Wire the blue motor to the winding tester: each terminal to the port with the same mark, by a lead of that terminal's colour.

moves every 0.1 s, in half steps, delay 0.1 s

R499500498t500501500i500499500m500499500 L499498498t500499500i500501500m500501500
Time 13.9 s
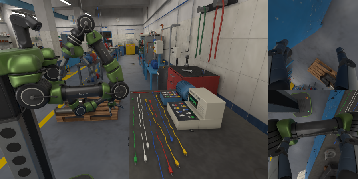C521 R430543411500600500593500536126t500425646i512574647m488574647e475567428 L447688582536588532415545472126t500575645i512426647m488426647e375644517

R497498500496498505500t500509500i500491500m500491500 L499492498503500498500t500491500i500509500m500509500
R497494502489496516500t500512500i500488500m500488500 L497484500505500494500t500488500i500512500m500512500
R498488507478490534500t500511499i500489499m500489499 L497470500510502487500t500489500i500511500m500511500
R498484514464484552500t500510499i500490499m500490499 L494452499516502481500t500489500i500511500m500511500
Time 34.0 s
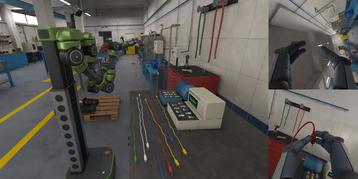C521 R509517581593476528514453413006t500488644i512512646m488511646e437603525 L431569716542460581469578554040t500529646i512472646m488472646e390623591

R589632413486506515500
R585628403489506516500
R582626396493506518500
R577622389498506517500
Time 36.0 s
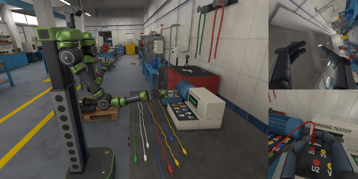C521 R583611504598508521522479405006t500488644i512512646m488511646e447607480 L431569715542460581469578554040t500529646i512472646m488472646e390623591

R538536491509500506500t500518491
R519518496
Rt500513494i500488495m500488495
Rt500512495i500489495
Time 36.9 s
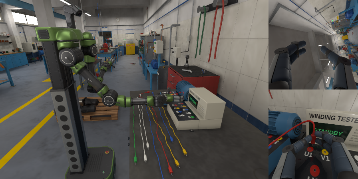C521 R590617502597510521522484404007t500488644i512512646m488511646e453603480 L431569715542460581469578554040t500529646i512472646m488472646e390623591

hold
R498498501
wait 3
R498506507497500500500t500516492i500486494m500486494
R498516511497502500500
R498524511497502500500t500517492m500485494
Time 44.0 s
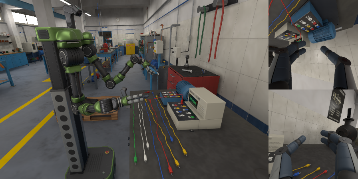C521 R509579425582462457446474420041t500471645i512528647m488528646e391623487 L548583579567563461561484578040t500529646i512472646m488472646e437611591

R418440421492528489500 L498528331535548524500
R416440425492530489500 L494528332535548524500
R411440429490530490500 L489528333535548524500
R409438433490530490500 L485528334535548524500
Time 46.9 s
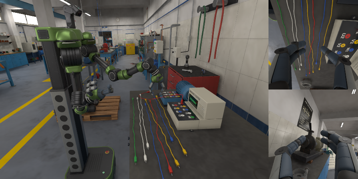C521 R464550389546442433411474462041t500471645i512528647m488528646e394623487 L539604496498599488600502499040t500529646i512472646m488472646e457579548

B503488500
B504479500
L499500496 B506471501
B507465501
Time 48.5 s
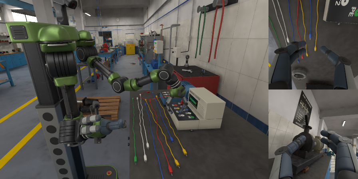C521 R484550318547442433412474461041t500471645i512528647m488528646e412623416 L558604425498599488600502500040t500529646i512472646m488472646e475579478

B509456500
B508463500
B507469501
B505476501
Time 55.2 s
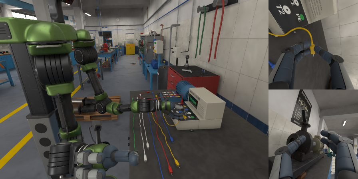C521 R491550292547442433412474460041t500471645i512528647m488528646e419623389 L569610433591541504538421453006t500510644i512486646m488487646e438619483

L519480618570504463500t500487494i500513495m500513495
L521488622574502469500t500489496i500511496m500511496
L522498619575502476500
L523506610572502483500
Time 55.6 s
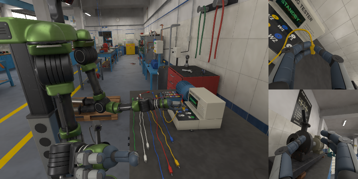C521 R491550292547442433412474460041t500471645i512528647m488528646e419623389 L573607452597518513522438425006t500510645i512486646m488487646e435621489

L527514610573500490500t500488495
L532520616576500495500
L542526626577500502500
L549536631577500509500
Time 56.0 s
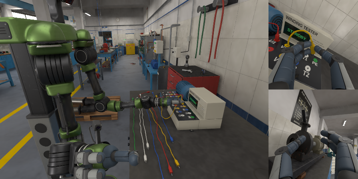C521 R491550292547442433412474460041t500471645i512528647m488528646e419623389 L578608469598505517518472406006t500511645i512486646m488487646e436621493

L553542620566498515500
L553548600553498518500
L546544571536500518500t500486494i500512495m500512495
L534534542521500514500t500484492i500514494m500514494
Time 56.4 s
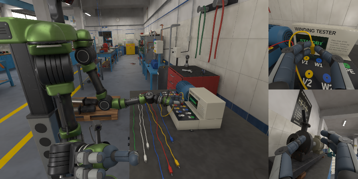C521 R491550292547442433412474460041t500471645i512528647m488528646e419623389 L585614486598505519519505402006t500511645i512486646m488487646e442619495

L521522522512500509500t500480490i500515494m500515494
Lt500484492i500513495m500513495
L502504503502500503500t500487494i500510496m500510496
hold
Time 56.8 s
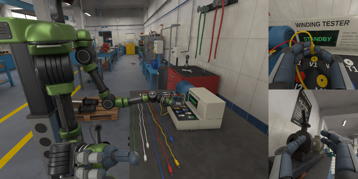C521 R491550292547442433412474460041t500471645i512528647m488528646e419623389 L590619491598509520518516403006t500510644i512486646m488487646e446618496

hold
L498498501
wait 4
L497498500
hold
hold
hold
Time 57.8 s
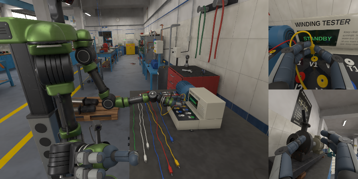C521 R491550292547442433412474460041t500471645i512528647m488528646e419623389 L590619491597510520518517403006t500510644i512486646m488487646e447618496

L498504497499500498500t500485493i500512495m500512495
L498508497497500500500t500483492i500514495m500514495
L498514497m500514494
L498516497t500483491
L497518500i500514494
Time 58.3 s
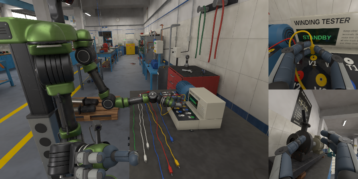C521 R491550292547442433412474460041t500471645i512528647m488528646e419623389 L590621491597510520518515403006t500509644i512486646m488487646e447618496

L497518500
hold
Lt500482491i500515494m500515494
L497504500t500480489i500517493m500517492
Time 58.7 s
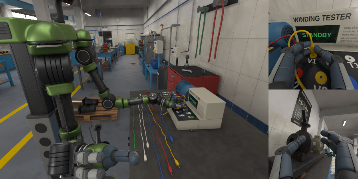C521 R491550292547442433412474460041t500471645i512528647m488528646e419623389 L590623490597510520518515403006t500509644i512486646m488487646e446618496

Lt500478487i500519491m500520491
Lt500477486i500520491
hold
L497504500t500477487
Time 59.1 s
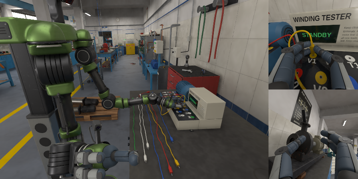C521 R491550292547442433412474460041t500471645i512528647m488528646e419623389 L590623490597510520518515403005t500508643i512486646m488486646e447618496

L497514500
L497522500500502503500
L497530500499502506500
L500530500
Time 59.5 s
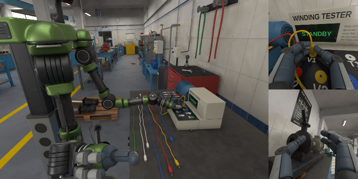C521 R491550292547442433412474460041t500471645i512528647m488528646e419623389 L591625490598510520518516403005t500508643i512486646m488486647e447618496

L500532500499500506500
L500532500
hold
L497522500
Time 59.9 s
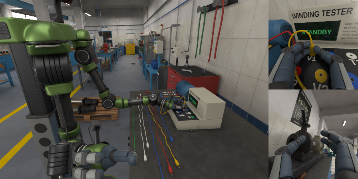C521 R490550292547442433412475460041t500471645i512528647m488528646e419623389 L591626490597510520518516403005t500508643i512485646m488486647e447617496

L496514501498500501500
L496504501497500500500
L496498501
L496494501
hold
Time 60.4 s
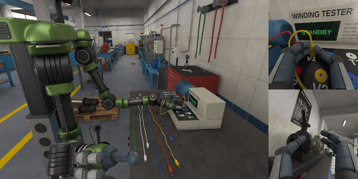C521 R491550292547442433412474460041t500471645i512528647m488528646e419623389 L591626490597510520518515403005t500508643i512485646m488486647e447618496

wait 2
Lt500482491i500516494m500517493
Lt500483492m500516493
Lt500481490i500518493m500518492
Lt500480489i500518492
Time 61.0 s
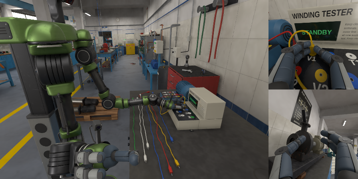C521 R491550292547442433412474460041t500471645i512528647m488528646e419623389 L591626490597510520518515403005t500509644i512486646m488486647e446618496

Lt500489493i500511495m500511494
L497498500t500506500i500497499m500497499
Lt500519502i500487501m500487500
L493498498500500497500t500520502i500485501m500485501
L477492492499500496500
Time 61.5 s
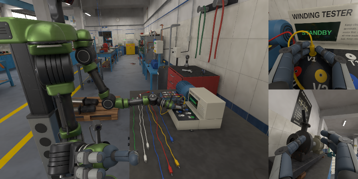C521 R491550292547442433412474460041t500471645i512528647m488528646e419623389 L590625490598510520518515403030t500524645i512476647m488476647e446618496

L453484480496500491500t500506500i500495500m500495500
L422470449483500488500t500501500i500499500m500499500
L395460414467500482500
L388460384446498485500
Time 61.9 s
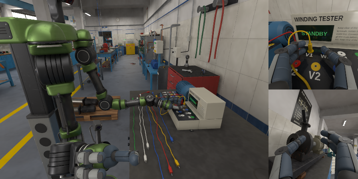C521 R491550292547442433412474460041t500471645i512528647m488528646e419623389 L581622483598506519519507402040t500529645i512471647m488472647e436621495

L394468369431498492500
L411480369424498499500
L426490375424498505500
L437496380424498512500
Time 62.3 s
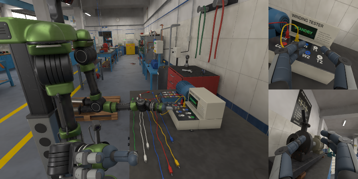C521 R491550292547442433412474460041t500471645i512528647m488528646e419623389 L567618465598509518520474406040t500529645i512472647m488472647e426622493

L442498376422498519500
L445500374421498525500
L449502368421498532500
L453504368425496537500
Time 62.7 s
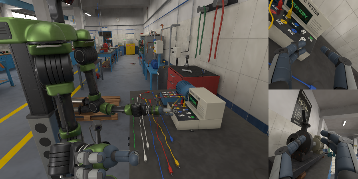C521 R491550292547442433412474460041t500471645i512528647m488528646e419623389 L557618443595528511527435429040t500529645i512472647m488472647e424623491

L456506365430496543500
L459508366433494548500
L458510364438494551500
L458512364441494554500
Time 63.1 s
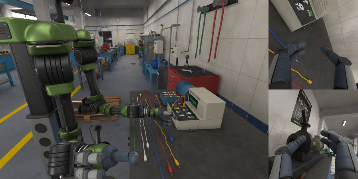C521 R491550292547442433412474460041t500471645i512528647m488528646e419623389 L551620421585552498547423458040t500529645i512472647m488472647e430621483

L458512361446492558500
L459514363452490563500
L461518362462490569500
L463522365470488573500
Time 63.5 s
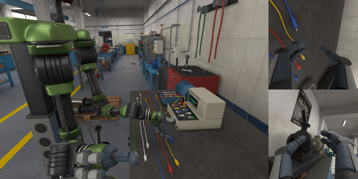C521 R491550292547442433412474460041t500471645i512528647m488528646e419623389 L545623401568572486569431479040t500529645i512472647m488472647e436618475

L467530367479488578500
L473538375492486579500
L476550385503486580500
L481554409513488573500
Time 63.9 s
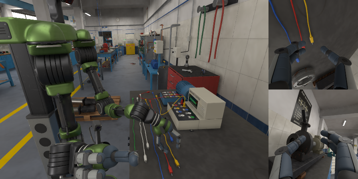C521 R491550292547442433412474460041t500471645i512528647m488528646e419623389 L540631377529594482595469492040t500529645i512472647m488472647e452604453

L486554438517492560500
L490544467515494544500
L493532488512496529500
L494518499
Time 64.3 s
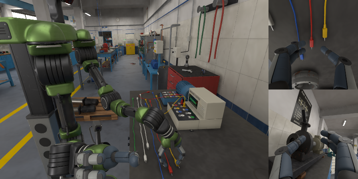C521 R491550292547442433412474460041t500471645i512528647m488528646e419623390 L538639369502600491600498495040t500529645i512472647m488472647e463589441

L496508501503498508500
hold
L498500501
hold
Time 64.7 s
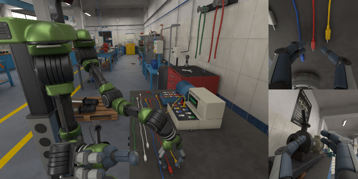C521 R491550292547442433412474460041t500471645i512528647m488528646e419623390 L537640369498600492600501495040t500529645i512472647m488472647e464587440

hold
hold
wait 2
L497510502500502500500t500496500i500504500m500505500
L495524504500504500500t500495500i500505500
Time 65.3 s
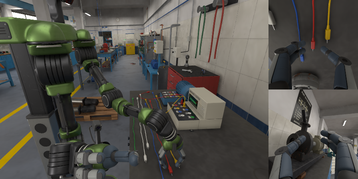C521 R491550292547442433412474460041t500471645i512528647m488528646e419623390 L537640369498600492600501495038t500528645i512472647m488473647e464587440

L495534504i500505500m500505500
L496534505t500495500i500505500m500505500
L498522504t500495500i500505500m500505500
Lt500495500i500505500m500505500
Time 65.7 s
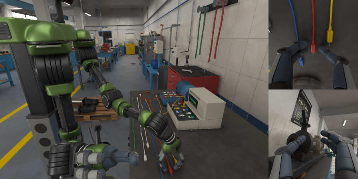C521 R491550292547442433412474460041t500471645i512528647m488528646e419623390 L537646370498600492600502494026t500522645i512479647m488479647e464587440

Lt500496500i500505500m500505500
L497502502t500496500i500505500m500505500
Lt500496500i500505500m500505500
Lt500496500i500505500m500505500
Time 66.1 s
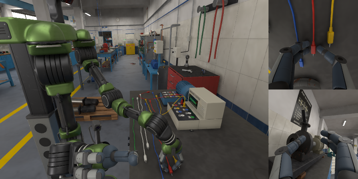C521 R491550292547442433412474460041t500471645i512528647m488528646e419623390 L537646370498600492600502494017t500518645i512483646m488484647e464587440

Lt500496500i500505500m500506500
Lt500496500i500505500m500506500
Lt500501500i500505500m500501499
Lt500496498i500502499m500504498
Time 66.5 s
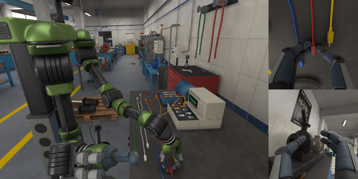C521 R491550292547442433412474460041t500471645i512528647m488528646e419623390 L537646369498600492600501494010t500515646i512487647m488489647e464587440

Lt500488495i500508497m500510496
Lt500481491i500513495m500515494
Lt500480490i500515493m500516492
Lm500517492
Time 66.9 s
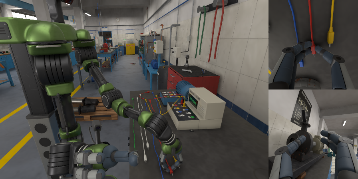C521 R491550292547442433412474460041t500471645i512528647m488528646e419623390 L537646369498600492600502494006t500512644i512488646m488490647e464587440

hold
Lt500482492
Lt500482491
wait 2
L498488501496502491500
L500472503491504482500
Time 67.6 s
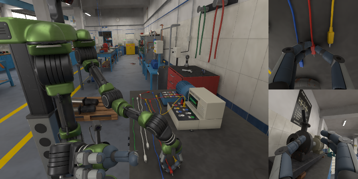C521 R491550292547442433412474460041t500471645i512528647m488528646e419623390 L537646370499600492600501494006t500512644i512488646m488490646e463588440

L499440506482508466500t500484493i500513495m500515494
L496410515476510451500t500488495i500510496m500512495
L493386530472514439500t500487494
L491374544473514430500t500485493i500512495m500514494
